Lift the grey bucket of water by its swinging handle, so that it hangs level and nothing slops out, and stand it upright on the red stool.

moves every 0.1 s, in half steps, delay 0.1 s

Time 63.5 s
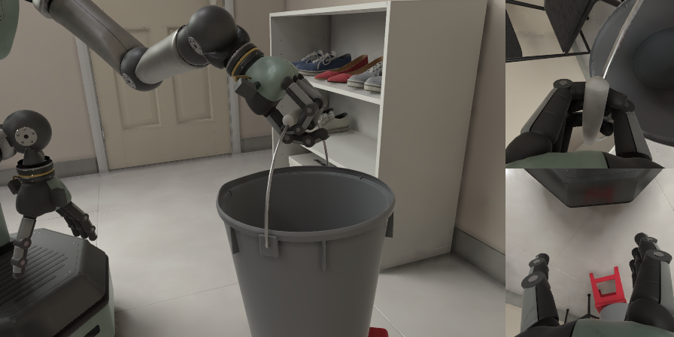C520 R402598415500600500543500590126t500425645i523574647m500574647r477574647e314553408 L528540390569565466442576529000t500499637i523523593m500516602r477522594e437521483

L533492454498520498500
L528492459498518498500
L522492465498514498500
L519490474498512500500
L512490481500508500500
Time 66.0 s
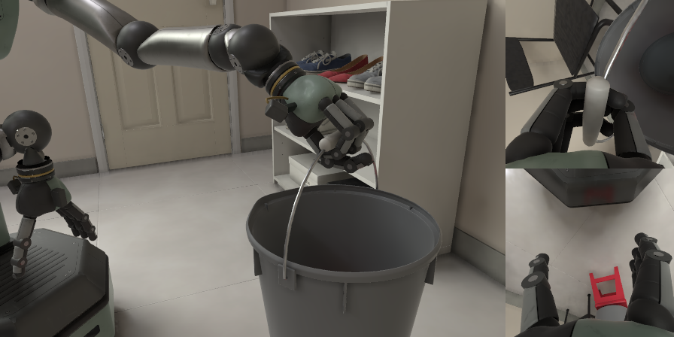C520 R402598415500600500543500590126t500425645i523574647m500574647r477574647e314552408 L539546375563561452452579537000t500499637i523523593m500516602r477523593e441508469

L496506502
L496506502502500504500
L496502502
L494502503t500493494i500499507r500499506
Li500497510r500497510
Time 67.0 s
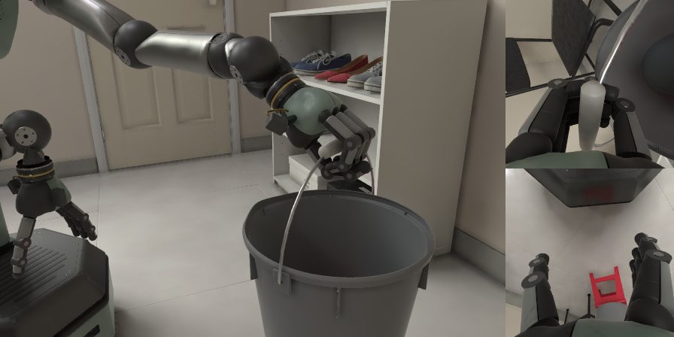C520 R402598415500600500543500590126t500425645i523574647m500574647r477574647e314552408 L539549375563561452452579538000t500495632i523520602m500517600r477520602e441507468

Lr500502496
L498498500t500510506i500498508m500502505r500498508
Lt500516506i500493512m500497509r500493512
Lt500522510i500493512m500493511r500493512
Lt500533513i500492512m500493512r500492512
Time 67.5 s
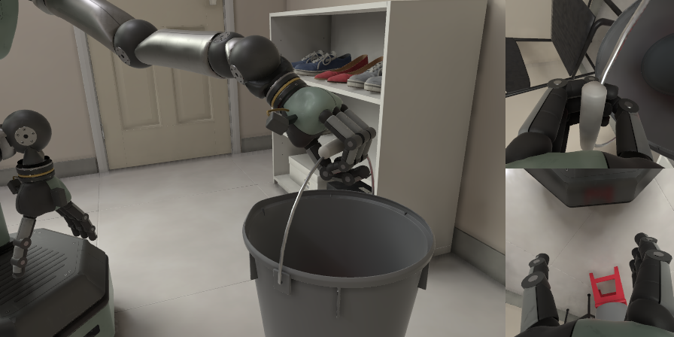C520 R402598415500600500543500590126t500425645i523574647m500574647r477574647e314552408 L539549375562561452452579538000t500505636i523518607m500517605r477518607e441507468

Lt500534510i500491511m500491511r500491511
Lt500536506i500490511m500490511r500490511
Lt500537500i500489510m500490510r500489510
Lt500537496i500488510m500489510r500488510
Lt500534493i500488509m500488509r500488509
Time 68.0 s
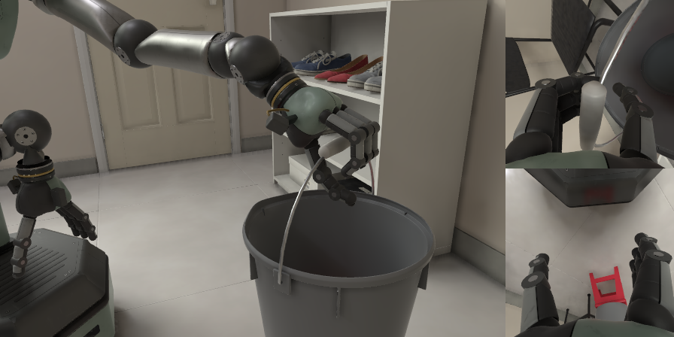C520 R402598415500600500543500590126t500425645i523574647m500574647r477574647e314552408 L539549375562561452452579538032t500552648i523504623m500503622r477504623e441507468

L498496502t500527491i500487508m500487508r500487508
Lt500521492i500486508m500487508r500486508
Lt500515493i500486507m500486507r500486507
Lt500508495i500485506m500485506r500485506
Lt500504497i500484505m500485505r500484505
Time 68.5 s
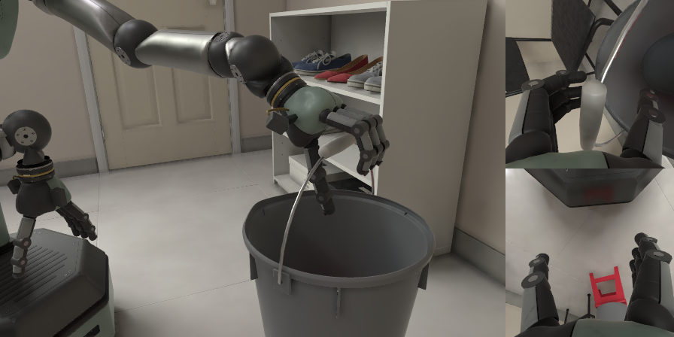C520 R402598415500600500543500590126t500425645i523574647m500574647r477574647e314552408 L539549375562561452452579538087t500589638i523484636m500484634r477485636e441507468

Lt500504497i500484504m500484504r500484504
L498498500i500484503m500484503r500484503
Li500483502m500483502r500483502
L498498500t500502499i500483501m500483501r500483501
Li500483500m500486501r500483500
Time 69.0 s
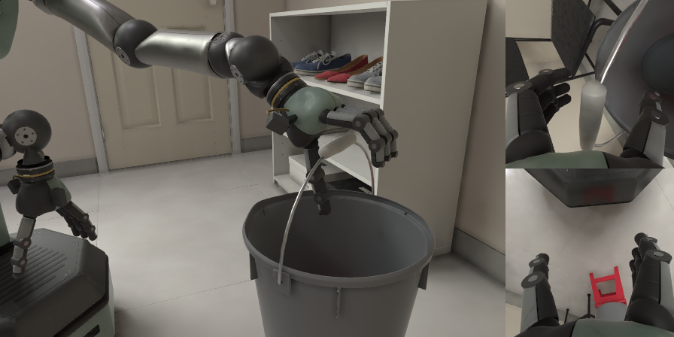C520 R402598415500600500543500590126t500425645i523574647m500574647r477574647e314552408 L539549375562561452452579538115t500593635i523460642m500460640r477460642e441507468

Li500487500m500490501r500487500
Lt500499501i500490501m500492502r500490501
L498490500i500493501m500493501r500493501
L496480502t500498501i500494501m500494501r500494501
L494460505i500494501m500494501r500494501
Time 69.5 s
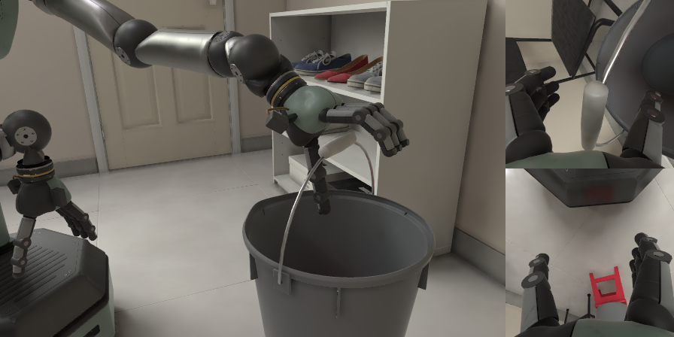C520 R402598415500600500543500590126t500425645i523574647m500574647r477574647e314552408 L539548375562561452452579538126t500593635i523443643m500445642r477443643e441507468

L492442505t500498501i500494501m500494501r500494501
L490428505i500494500m500494500r500494500
L491424507i500493500m500494501r500493500
L491420509i500493500m500494500r500493500
L489412507i500494500m500494500r500494500
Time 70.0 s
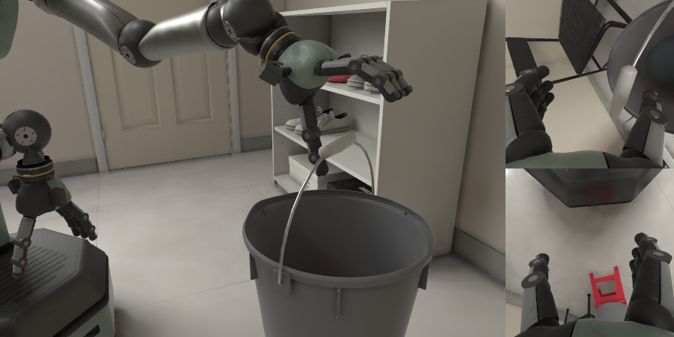C520 R402598415500600500543500590126t500425645i523574647m500574647r477574647e314552408 L537532377563561452452579538126t500591636i523433643m500435643r477433643e442507471

L489410507i500494499m500494500r500494499
L489408507i500494499m500494500r500494499
L490426505i500494499m500494500r500494499
L492448503i500494499m500494499r500494499
L496476502i500494499m500494499r500494499
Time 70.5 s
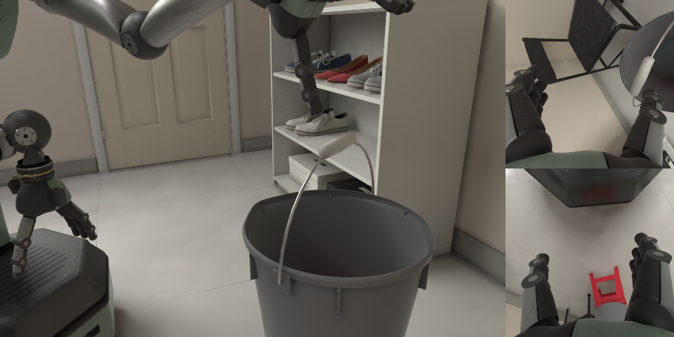C520 R402598415500600500543500590126t500425645i523574647m500574647r477574647e314552408 L535510378563561452452579538126t500591636i523423642m500426643r477423642e444503470

L498488502i500494498m500493498r500494498
Li500494498m500494498r500494498
Li500494498m500494498r500494498
Li500494498m500494498r500495498
Li500494498m500495498r500495498
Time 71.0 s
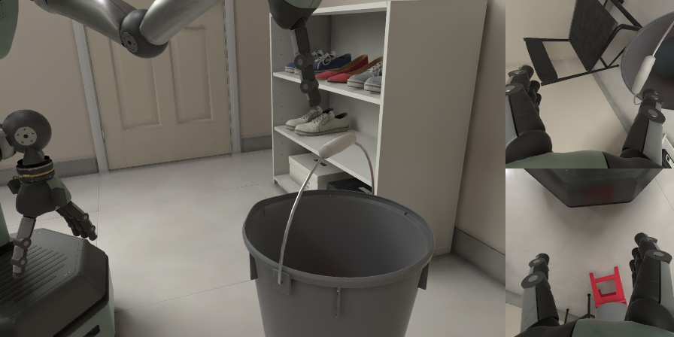C520 R402598415500600500543500590126t500425645i523574647m500574647r477574647e314552408 L535508379563561452452579538126t500591636i523413640m500416640r477414640e444502469

Li500494496m500495497r500494497
Li500495497m500494497
Li500497498r500496498
hold
Lm500498499
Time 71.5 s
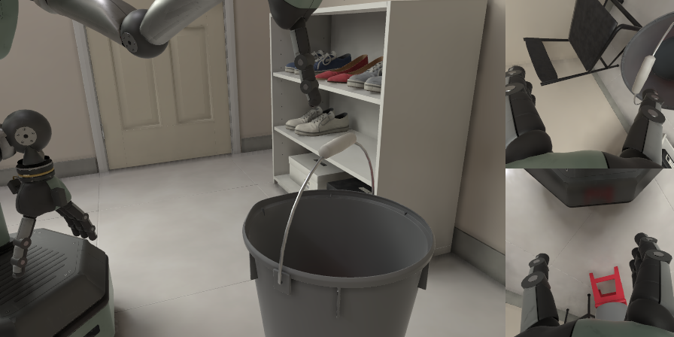C520 R402598415500600500543500590126t500425645i523574647m500574647r477574647e314552408 L535508379563561452452579538126t500591636i523405635m500407636r477406636e444502469

hold
hold
L498498500
hold
hold
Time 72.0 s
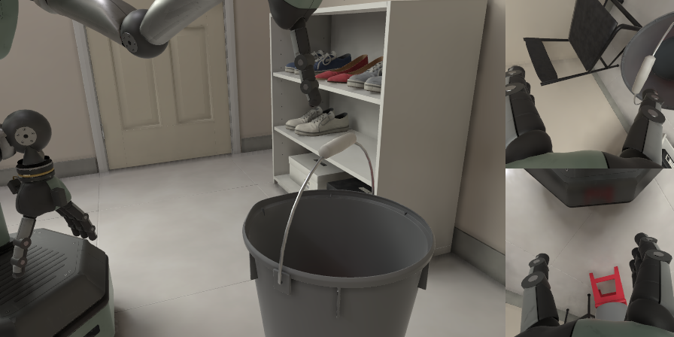C520 R402598415500600500543500590126t500425645i523574647m500574647r477574647e314552408 L535508379563561452452579538126t500591636i523405635m500406636r477405636e444502469

hold
hold
hold
hold
hold
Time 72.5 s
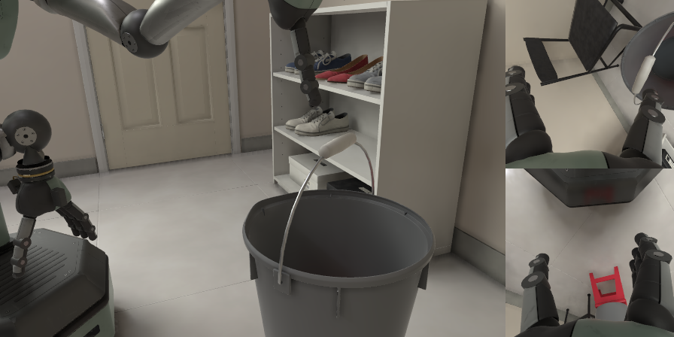C520 R402598415500600500543500590126t500425645i523574647m500574647r477574647e314552408 L535508379563561452452579538126t500591636i523405635m500406636r477405636e444502469

done
